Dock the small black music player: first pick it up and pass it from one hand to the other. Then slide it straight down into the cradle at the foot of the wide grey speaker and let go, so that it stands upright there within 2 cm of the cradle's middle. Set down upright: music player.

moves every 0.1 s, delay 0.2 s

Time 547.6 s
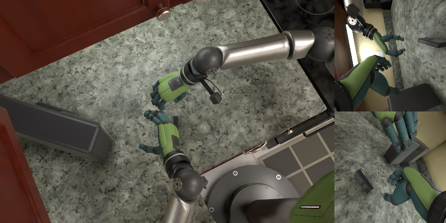C575 R503777324493600495407492463038t515521624i521574625m504574625r488574622l472577610e610734356 L488753296424559529468505405070t515495625i521411625m504411625r488410622l472408608e495756185

R504505468501516497500 L485498494505498501500
R502503467501515496500 L486497494504499501500
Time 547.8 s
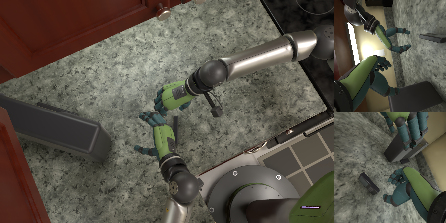C575 R505779320495600496404494471041t515519624i521575625m504575625r488576622l472578609e611732357 L485752295423557529468507405070t515495625i521411625m504411625r488410622l472408608e496755181

R500502471501513497500e481493488 L487497495503499502500
R499502476501511498500 L490498496503499502500
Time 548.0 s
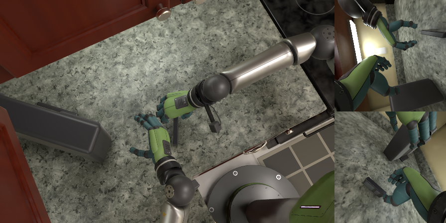C575 R507781312497600498401496486041t515518624i521575625m504575625r488576622l472578609e609731355 L481751293422555531470511405070t515495625i521411625m504411625r488410622l472408608e497754178

R499504485500507498500 L493499497
R499504492500503499500 L495500498501500500500
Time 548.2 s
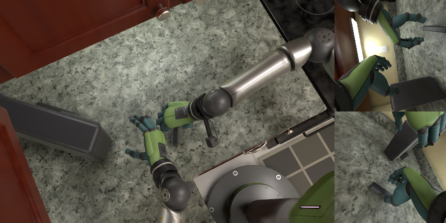C575 R507781305499600499400499496042t515518624i521575625m504575625r488576622l472578609e605730353 L478751292421553532470512405070t515495625i521411625m504411625r488410622l472408608e497753175

R500503497 L498500499501500500500
hold
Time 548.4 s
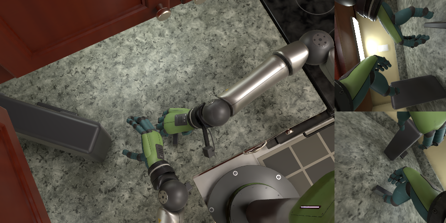C575 R507782301500600499400500502042t515518624i521575625m504575625r488576622l472578609e602730351 L476750291421552532471514405070t515495625i521411625m504411625r488410622l472408608e498753174

hold
hold
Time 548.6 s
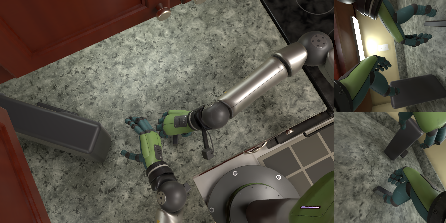C575 R507782301500600499400500503042t515518624i521575625m504575625r488576622l472578609e601730350 L476750291421552532471514405070t515495625i521411625m504411625r488410622l472408608e498752173

R500506501t500503500i500498500m500497500r500497500l500498500
R500513502t500506500i500496500m500495500r500495500l500496500
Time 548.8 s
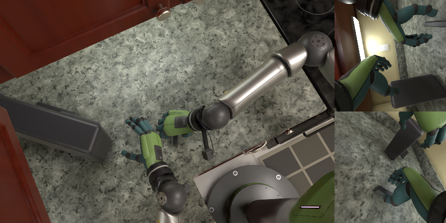C575 R507782300500600499400500503042t515518624i521575625m504575625r488576622l472578609e601730350 L476750291421552533471515406070t515495625i521411625m504411625r488410622l472408608e498752173

R501519502500499500500i500496500m500495500r500495500
R501523501t500501500i499500500m500499500l500495500
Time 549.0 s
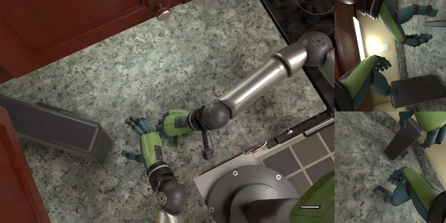C575 R507783301500600499400500503041t515519624i521575625m504575625r488575622l472578609e602731350 L476750291421552533471515405070t515495625i521411625m504411625r488410622l472408608e498752173

R501522500t500506499i500497500m500498500
R500515500t500501500i500498500m500499500r500499500l500498500
